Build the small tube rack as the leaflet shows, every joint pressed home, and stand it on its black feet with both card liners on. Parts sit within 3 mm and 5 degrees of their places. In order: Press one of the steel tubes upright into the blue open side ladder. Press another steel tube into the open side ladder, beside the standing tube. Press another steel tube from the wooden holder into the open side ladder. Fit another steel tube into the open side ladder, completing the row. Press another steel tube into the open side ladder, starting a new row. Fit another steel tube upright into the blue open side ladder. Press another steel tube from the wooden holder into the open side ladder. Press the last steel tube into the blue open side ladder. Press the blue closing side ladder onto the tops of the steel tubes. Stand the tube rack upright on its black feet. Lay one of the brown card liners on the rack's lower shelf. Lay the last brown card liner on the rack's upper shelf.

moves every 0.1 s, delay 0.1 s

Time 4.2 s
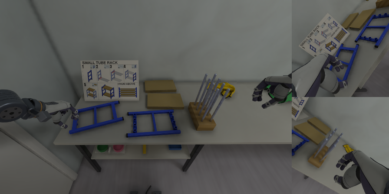C541 R609576331500600500499500600022t515528625i524565626m506565625r490540566l479539559e641540231 L415607330499600500466500406034t515478625i524429626m506429625r490460566l479461560e360555240

hold
R501500501
R504501505500498502500
R507503511500497504500e502514509
R509506517501494506500e503523514
R509508523501492507500e503531520
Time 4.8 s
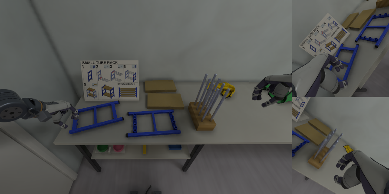C541 R611576334497600500496500600022t515528625i524565626m506565625r490540566l479539559e642542233 L415607330499600500467500406034t515478625i524429626m506429625r490460566l479461560e360555240

R507510529502489508500e501533527
R503512534502486508500e498533535 Le500500500
R497513541503483508500e495531543
R489510547504480506500e490526552
R481508550505479505500e486519554
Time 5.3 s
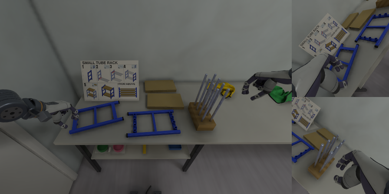C541 R611581350483599501474494596022t515528625i524565626m506565625r490540566l479539559e641558247 L415607330499600500467500406034t515478625i524429626m506429625r490460566l479461560e360555240

R474504552507477503500e481512558
R468498552509476501500e477505557
R464492550510476499500e473498558
R464486546510478497500e472488552
R461482541510480496500i501507502e472482546
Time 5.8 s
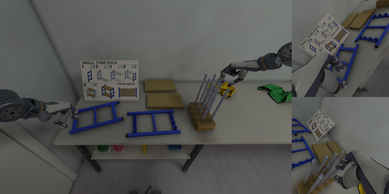C541 R597581375479598505439482578021t515528625i523562625m506565625r490540566l479539559e631563275 L415607330499600500467500406034t515478625i524429626m506429625r490460566l479461560e359555240

R466479535511483495500i500502500e474481538
R472481528509486494500e476483530
R481483520508490495500e482485522
R488487513505493497500e488487513 Le500499500
R494493506503496499500
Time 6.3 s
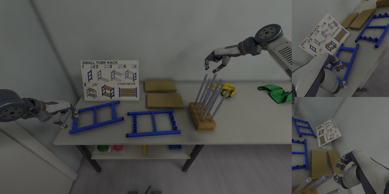C541 R583572389485598515421479557022t515528625i524566626m506565625r490540566l479539559e619555293 L416607330499600500467500406034t515478625i524429626m506429625r490460566l479461560e360556240

hold
hold
hold
hold
R500500500
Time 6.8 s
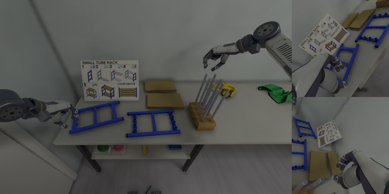C541 R582571390485597516419478555022t515528625i524566626m506565625r490540566l479539559e617553295 L415607330499600500467500406034t515478625i524429626m506429625r490460566l479461560e360555240

hold
hold
hold
hold
hold
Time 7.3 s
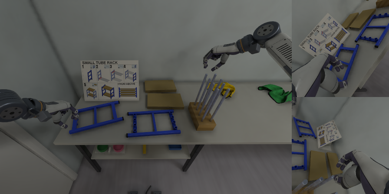C541 R582571391484597516419478555022t515528625i524566626m506565625r490540566l479539559e617553295 L415607330499600500467500406034t515478625i524429626m506429625r490460566l479461560e360555240

hold
hold
hold
hold
hold
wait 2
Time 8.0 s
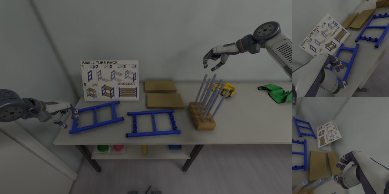C541 R582571391484597516419478555022t515528625i524566626m506565625r490540566l479539559e617553295 L415607330499600500467500406034t515478625i524429626m506429625r490460566l479461560e360555240

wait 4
B506500493
B517500479
B527500467
B528501466
B518501480
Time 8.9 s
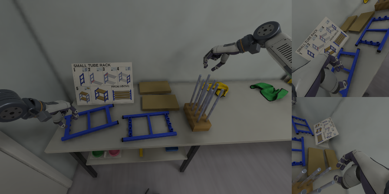C541 R583570391485597517419478555022t515528625i524566626m506565625r490540566l479539559e616553295 L416607331500600500467500406034t515478625i524429626m506429625r490460566l479461560e360555237

hold
R498494494501500499500
hold
R500500500
hold
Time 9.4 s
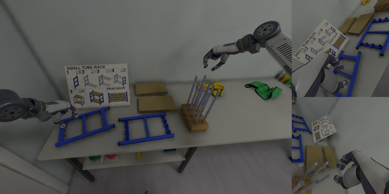C541 R583570391485597517419478555022t515528625i524566626m506565625r490540566l479539559e617553296 L416606331500600500467500406034t515478625i524429626m506429625r490460566l479461560e360555241

hold
hold
hold
hold
hold
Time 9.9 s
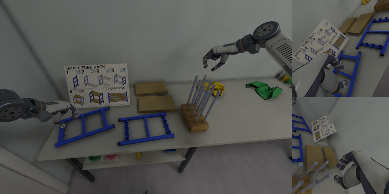C541 R582571391485597517419478555022t515528625i524566626m506565625r490540566l479539559e617553295 L416607330499600500467500406034t515478625i524429626m506429625r490460566l479461560e360555240

R500515500
R499529497
R499544497
R500547499
R500549500
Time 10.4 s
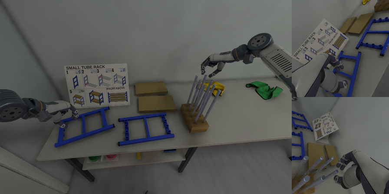C541 R582582390485598517419478555022t515528625i524566626m506565625r490540566l479539559e619557293 L415607330499600500467500406034t515478625i524429626m506429625r490460566l479461560e360555240

R500544500e502517496
R499537500e501512497
R500527500
R500515499
R500506500
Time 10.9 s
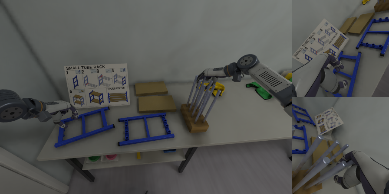C541 R582601390485597517419478555022t515528625i524566626m506565625r490540566l479539559e619566291 L415607330499600500467500406034t515478625i524429626m506429625r490460566l479461560e360555240

hold
hold
hold
Rt500506500i500495500m500495500
hold
Rt500506500i500494500m500495500
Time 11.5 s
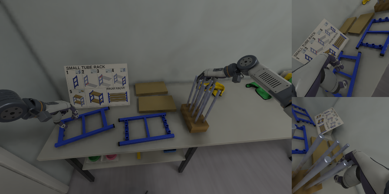C541 R582601390485597517419478555017t515531625i524563626m506563626r490540566l479539559e620566291 L416607330499600500467500406034t515478625i524429626m506429625r490460566l479461560e360555240

Rt500505500i500494500m500495500
Rt500505500i500494500m500495500
Rt500505500i500499500m500494500
Rt500500499m500494499
Rt500503499i499496499m500499500
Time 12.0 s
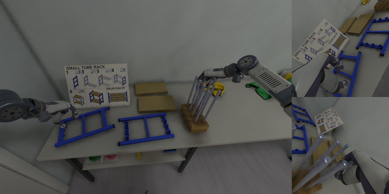C541 R582601390485597517419478555005t515536625i524558626m506555626r490540566l479539559e620566291 L416607330499600500467500406034t515478625i524429626m506429625r490460566l479461560e360555240

Rt501507498i499493498m500499499r500500499
Rt501512497i498491498m500498498r500500497l500500497
Rt501514496i498491497m500497498l501500497
Rr500500497
Ri498491497r500500497l501501498
Rl501501498
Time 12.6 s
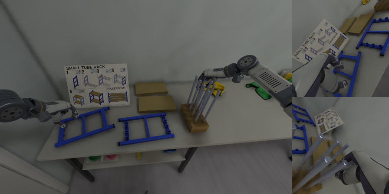C541 R582601390485597517419478555001t514538625i524558626m506551624r490540562l479539556e620566291 L416607330499600500467500406034t515478625i524429626m506429625r490460566l479461560e360555240

Ri498490497r500500497l500500498
Rt502512496l500500498
R500494500r500501497l500500498
R500478500
R500458501l500501498
R500444500r499501498
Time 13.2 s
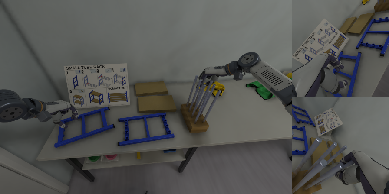C541 R582596390485598516419478555001t514538625i525557627m506551624r490541558l479540553e619565291 L415607330499600500467500406034t515478625i524429626m506429625r490460566l479461560e360555240

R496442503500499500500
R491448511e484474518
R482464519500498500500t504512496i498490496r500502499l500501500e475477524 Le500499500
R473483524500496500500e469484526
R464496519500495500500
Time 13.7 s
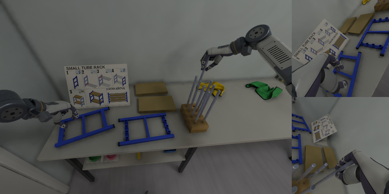C541 R577573395485597516418478553001t514538625i525557626m506551624r490543556l478542551e614554298 L415607330499600500467500406034t515478625i524429626m506429625r490460566l479461560e360555240

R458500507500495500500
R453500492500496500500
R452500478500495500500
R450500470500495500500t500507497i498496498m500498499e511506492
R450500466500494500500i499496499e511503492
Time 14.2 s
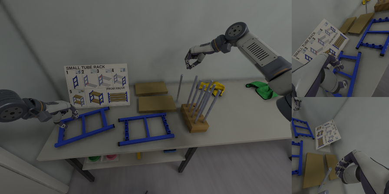C541 R556572393483598515414478546000t516544623i524552624m506551624r490543556l478542551e607554304 L416607330499600500467500406034t515478625i524429626m506429625r490460566l479461560e360555240

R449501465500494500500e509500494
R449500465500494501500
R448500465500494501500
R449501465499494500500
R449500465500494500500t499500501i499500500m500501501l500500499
